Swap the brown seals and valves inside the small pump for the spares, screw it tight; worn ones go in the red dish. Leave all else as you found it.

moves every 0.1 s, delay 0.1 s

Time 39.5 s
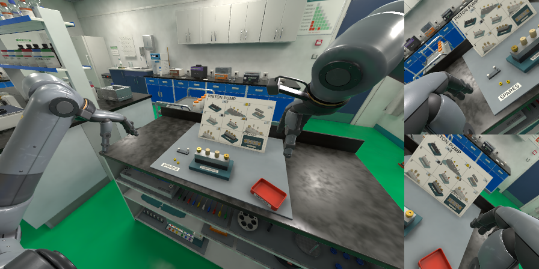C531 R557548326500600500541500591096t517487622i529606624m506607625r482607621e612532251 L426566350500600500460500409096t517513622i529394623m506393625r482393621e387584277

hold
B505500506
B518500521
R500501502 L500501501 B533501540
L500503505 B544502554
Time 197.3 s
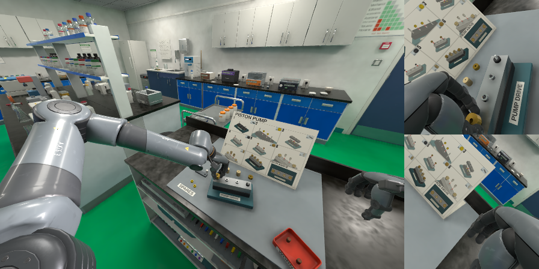C531 R611588305500600500541500591057t517510624i527583625m506584625r484584621e621536196 L519617353491599494415489448015t517472623i525441624m506440624r487458557e420535320

L497501499500447501500
L497501499500446500500e528505513
L496501499500446500500
L496501498499445501500e535501512
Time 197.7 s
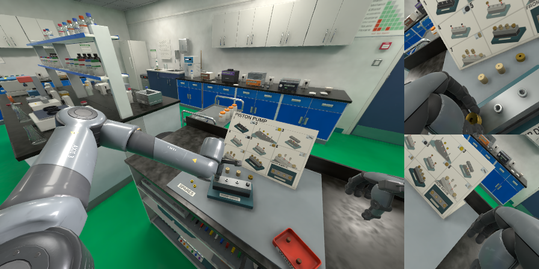C531 R611588305500600500541500591057t517510624i527583625m506584625r484584621e621536196 L519617354499599490484490402015t517471623i525441624m506440624r487458557e427539325

L496501498499446501500t500483495r500499500e536502510
L496501498499446501500e537501508
L496501497499448501500t500488496i499508497m500507497e534502506
L497501497499456502500t500496499i500502499m500502499r500501500e527504504
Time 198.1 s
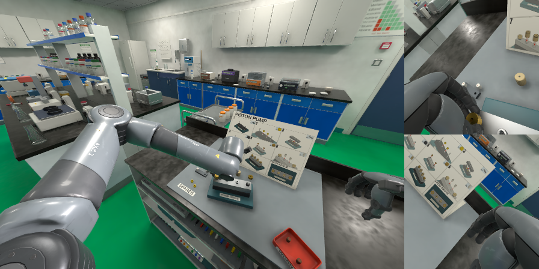C531 R611588305500600500541500591057t517510624i527583625m506584625r484584621e621536196 L518617355508599492561489421015t517472623i525441624m506440624r486457557e442539329

L498501497499469501500t501500500i500499500m500499500
L498501497499484501500t501500500i500498500m500498500
L498501498499495501500t501501500i500498500m500498500
L499500499t500502500i500497500m500497500
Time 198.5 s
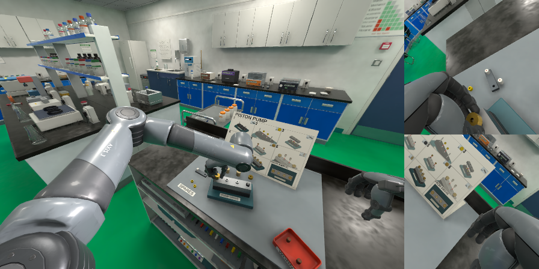C531 R611588305500600500541500591057t517510624i527583625m506584625r484584621e621536196 L518617355510599496590489459018t518474623i525440624m506439624r487458557e450541330

Lt499504500i501493500m500493500r500500502
Li501493500r500501505
L500500500500508500500t499502500r500501505
L501499500500522500500t499499500r500501506
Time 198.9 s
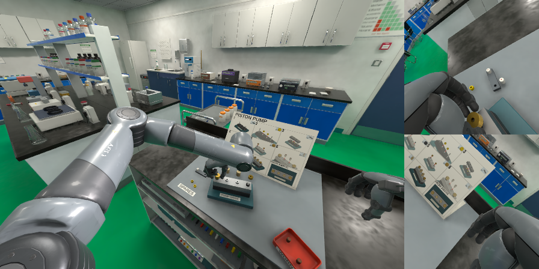C531 R611588305500600500541500591057t517510624i527583625m506584625r484584621e621536196 L517617354509599496591490459028t518477623i525433624m506433624r487459559e450541330

L501499501500536500500t499498500r500501505
L501498500501546500500t500498500e474491495
L501497499501552499500r500500502
L502496499500554499500t500499500
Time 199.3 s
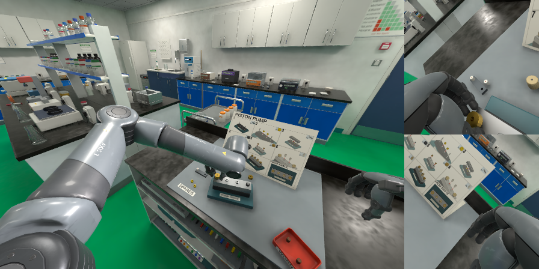C531 R611588305500600500541500591057t517510624i527583625m506584625r484584621e621536196 L518617354506599492561490421029t517476623i526431624m506431624r487460565e443539329

L501497499500554500500e465495489
L502498499501555500500
L502499499500555499500
L501500499500554499500e475497487
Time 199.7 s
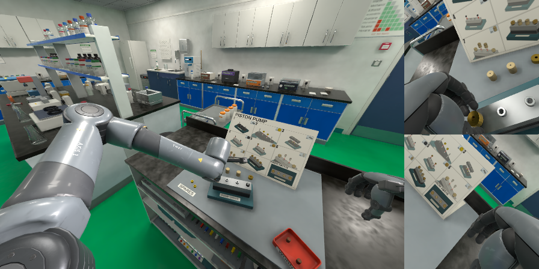C531 R611588305500600500541500591057t517510624i527583625m506584625r484584621e621537196 L519616353498599490483490402028t517475623i526431624m506431624r487460566e428537325

L501499499500550499500
L501499500500545499500e491487492
L500499501500542499500
L500498501501540499500
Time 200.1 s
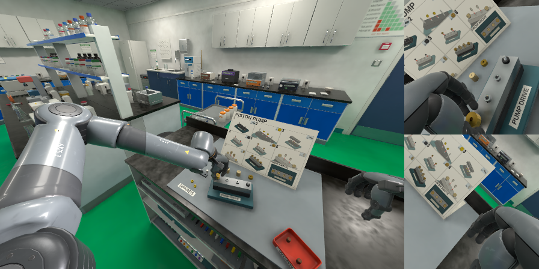C531 R611588305500600500541500591057t517510624i527583625m506584625r484584621e622537196 L519616353491599493425489434028t517475623i526431624m506431624r487460566e420534320

L500498501501538500500
L499499501501537500500e510500505
L499500499500539500500
L500500498500542500500
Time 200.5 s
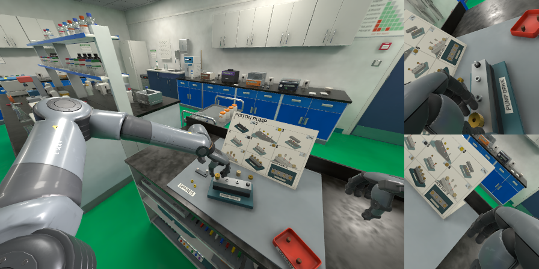C531 R611588305500600500541500591057t517510624i527583625m506584625r484584621e621536196 L519616353489599500401489495028t517475623i526431624m506431624r487460566e422532321

L499501498500546501500e519518513
L498501499500551501500
L498500500500554501500e532517514
L497501500500554501500
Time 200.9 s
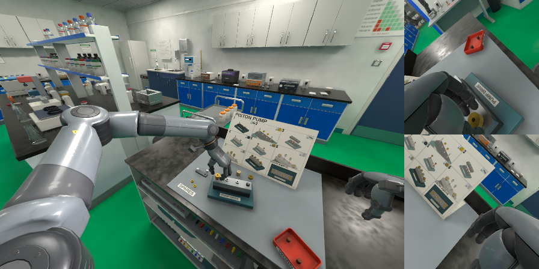C531 R611587305500600500541500591057t517510624i527583625m506584625r484584621e621536196 L518616353492599507420489560028t517475623i526431624m506431624r487460566e430540326

L497501499501555501500e537509510
L498501499501555501500
L498501500501554501500
L498503501501554501500e530505503
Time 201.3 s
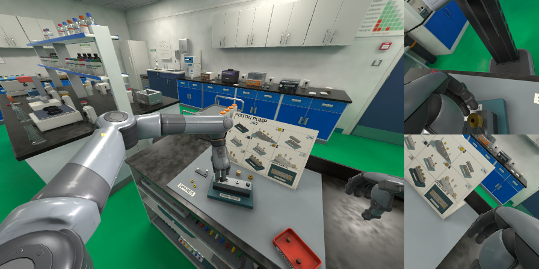C531 R611588305500600500541500591057t517510624i527583625m506584625r484584621e621536196 L518616354500599510489490599028t517475623i526431624m506431624r487460566e445545330

L498503502502554502500t500495500i500504500m500504500
L498503502502555502500e520498500
L499503502501549501500i500504500m500504500
L499501501501540501500t500501500i500504500m500504500
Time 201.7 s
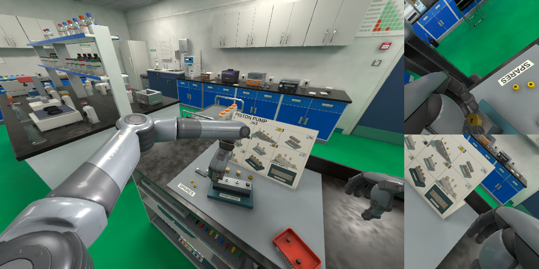C531 R611588305500600500541500591057t517510624i527583625m506584625r484584621e621537196 L517617354507599508556489582024t517474624i525433624m506433624r487460566e455546331

L499500500501526501500i500504500m500504500
L499500500501512501500i500504500m500504500
Li500504500m500504500
Li500504500m500502500
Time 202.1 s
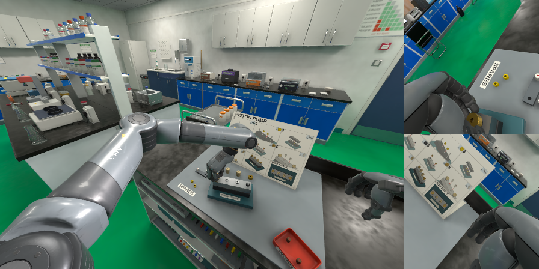C531 R611588305500600500541500591057t517510624i527583625m506584625r484584621e621536196 L517617355510599504589490544020t517475624i525439624m506439624r487460566e456546331

Li500505500m500499500
L500500500501492500500t500494499i500501499m500502499
L500500500500478500500t501487497i500504498m500505498r500500498e501499500
L500500500500464500500t501486497m500506498r500500497
